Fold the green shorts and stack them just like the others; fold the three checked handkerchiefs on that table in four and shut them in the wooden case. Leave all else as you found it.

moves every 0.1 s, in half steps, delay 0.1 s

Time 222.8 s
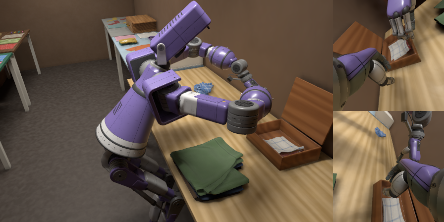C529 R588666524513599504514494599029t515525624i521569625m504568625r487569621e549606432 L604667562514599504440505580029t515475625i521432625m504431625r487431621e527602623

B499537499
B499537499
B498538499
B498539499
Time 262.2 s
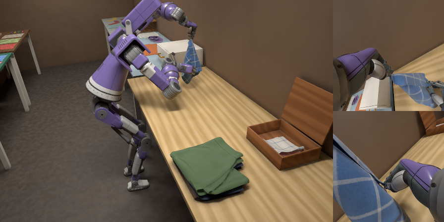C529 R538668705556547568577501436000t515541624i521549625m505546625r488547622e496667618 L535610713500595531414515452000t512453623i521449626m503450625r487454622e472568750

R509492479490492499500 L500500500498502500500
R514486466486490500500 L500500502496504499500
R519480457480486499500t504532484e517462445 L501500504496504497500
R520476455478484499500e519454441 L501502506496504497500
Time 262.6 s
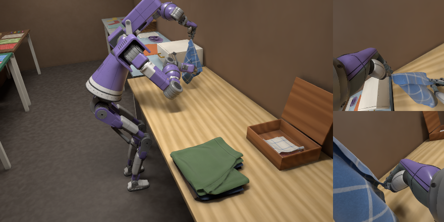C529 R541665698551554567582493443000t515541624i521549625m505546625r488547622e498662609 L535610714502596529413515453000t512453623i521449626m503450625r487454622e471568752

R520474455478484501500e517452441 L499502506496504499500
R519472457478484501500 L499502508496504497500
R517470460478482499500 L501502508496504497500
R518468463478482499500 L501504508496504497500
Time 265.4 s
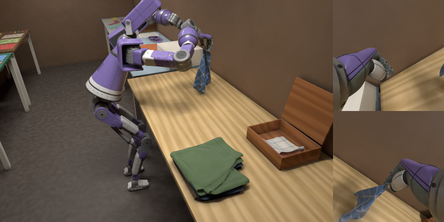C529 R557623676519598508591479535000t514543623i521550625m505548626r488547622e513613596 L540623731520598506407521471000t513455622i523451625m503449626r487450622e458584779

hold
Lt500501500
hold
hold
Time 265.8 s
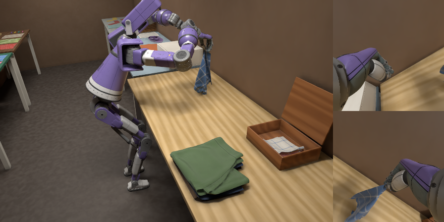C529 R557623676519598508591479535000t514543623i521550625m505548626r488547622e513613596 L540623731520598506407521471000t513455622i523451625m503449626r487450622e458583779

hold
hold
Li500498501
hold
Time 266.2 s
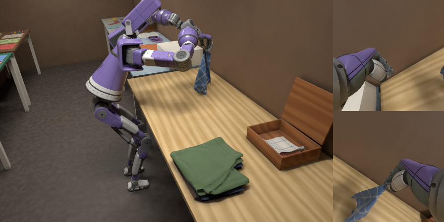C529 R557623676519598508591479535000t514543623i521550625m505548626r488547622e512613596 L540623731520598506407521471000t513455622i523450625m503449626r487450622e458583779

hold
hold
hold
hold
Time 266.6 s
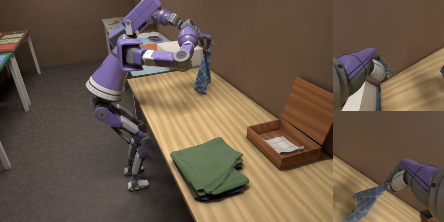C529 R557623676519598508591479535000t514543623i521550625m505548626r488547622e512613596 L540623731520598506407521471000t513455622i523449626m503449626r487450622e458583779

Li500501500
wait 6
Lt499500500
hold
L500504498498500500500t499501500i500498500m500499499r500498500
L501518494492500499500t499510501i500492501m499491501r500491501
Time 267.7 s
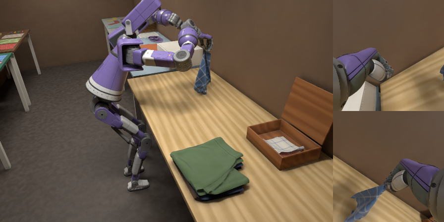C529 R557623676519598508591479535000t514543623i521550625m505548626r488547622e512613596 L540623731520598505407521471000t513455622i523450626m503449626r487449622e458584779

L503534490484500498500t499521502i502482502m498482501r500484501
L504548485475500495500t500525501i501476501m500484500r500481500
L506558481469500494500i500481500m501485499r501488499e494540519
L505560479467500494500t501508500i499488498r500491499
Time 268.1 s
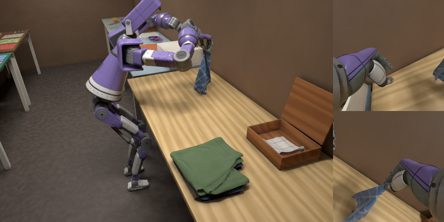C529 R557623676519598508591479535000t514543623i521550625m505548626r488547622e513613596 L541633727523597489407518467033t512479623i524430628m503431626r487430622e458591783

L507556479467500494500i498496499m501495500
L507554477467500494500t501500501i499499499
L505550479469500496500t501499501i499500499
L505546479469500496500i499500499
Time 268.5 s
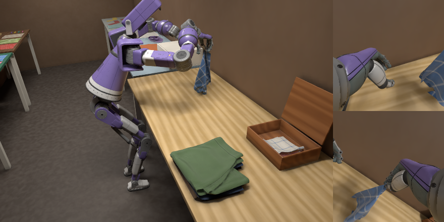C529 R557623676519598508591479535000t514543623i521550625m505548626r488547622e513613596 L542645721526590466408513463040t513481624i522426626m503426626r487426621e457602786

L505544479469500494500t501499500
L505540477469500494500t502499500m500501499
L506540471469500494500e498544502
L511550462469500496500i500501500
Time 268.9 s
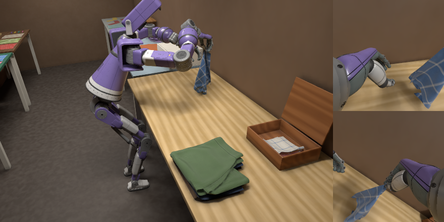C529 R557623676519598508591479535000t514543623i521550625m505548626r488547622e513613596 L544654715529578445408507461038t515480624i521426626m504427625r487426621e456613787

L512552452471500496500
L513550446473500493500
L514542448473500495500
L510530454477500497500
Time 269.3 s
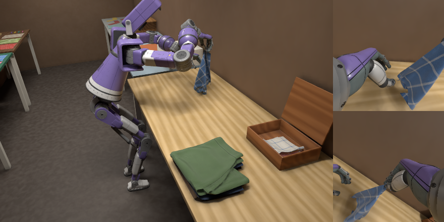C529 R557623676519598508591479535000t514543623i521550625m505548626r488547622e513613596 L546664703531564430408501461038t515480624i521427626m504427625r487426621e459627783

L508516469485500496500
hold
L500500498498500500500
L500498500
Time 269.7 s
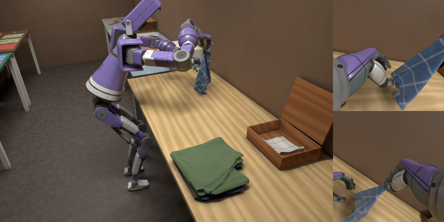C529 R557623676519598508591479535000t514543623i521550625m505548626r488547622e513613596 L547666699532559426408500460038t515480624i521427626m504427625r487426621e460632781

L500500500
L502502498
L503506494
L506510487e509504491
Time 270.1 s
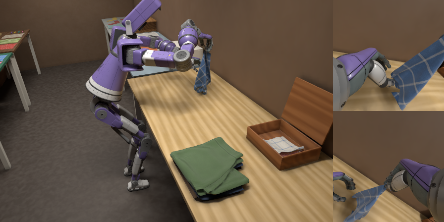C529 R557623676519598508591479535000t514543623i521550625m505548626r488547622e513613596 L548666698532559426408500461038t515480624i521427626m504427625r487426621e461633780

L510514481e514508484
L511518476e518514480
L511520476e516518480
L511518478e514516480
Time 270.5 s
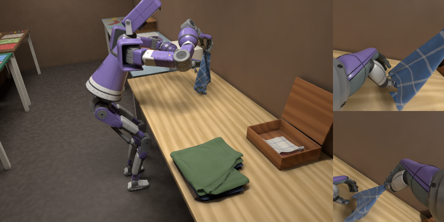C529 R557623676519598508591479535000t514543623i521550625m505548626r488547622e512613596 L550670693532559426408500461038t515480624i521427626m504427625r487426621e464635776

L508514481e510512485
L505510489e507508491
Le503504496
hold
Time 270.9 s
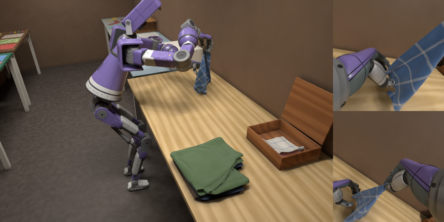C529 R557623676519598508591479535000t514543623i521550625m505548626r488547622e512613596 L551672691532559426408500461038t515480624i521427626m504427625r487426621e466637774

L500498500
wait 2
Lt500498500i500504500m500502500r500503500
Lt500496500i500506500m500504500r500505500
Li500506500
Lt500496500i500506499m500504500r500505500
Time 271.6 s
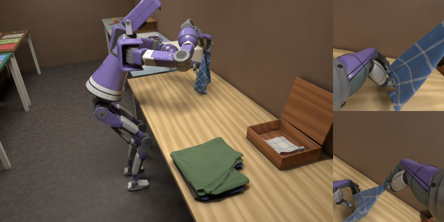C529 R557623676519598508591479535000t514543623i521550625m505548626r488547622e512613596 L551672690532559426408500461032t515477624i521431626m504430625r487429621e466637774

Lt500496500i500506499m500504500r500505500
Li500505500m500504500r500505500
Lt500496500m500504500r500505500
Lt500496500i500503500m500504500r500505500
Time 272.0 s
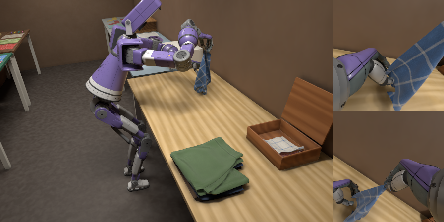C529 R557623676519598508591479535000t514543623i521550625m505548626r488547622e512613596 L551672690532559426408500461022t515473624i521438625m504434625r487435621e466637774

Lt500496500i500505500m500504500r500505500
Lt500496500m500504500r500505500
Lt500496500i500504500m500504500r500505500
Lt499496500i500505500m500504500r500505500
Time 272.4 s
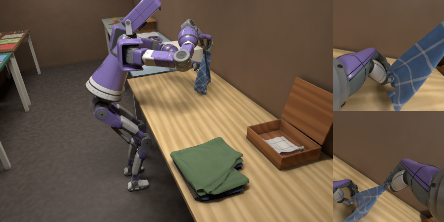C529 R557623676519598508591479535000t514543623i521550625m505548626r488547622e512613596 L551672691532559426408500460013t516468624i521443625m504439625r487441622e466637774

Lt499496500i500505500m500504500r500505500
Lt500496500i500505500m500504500r500505500
Lt500495500i500505499m500504500r500505500
Lt500495500i500505499m500504500r500505500
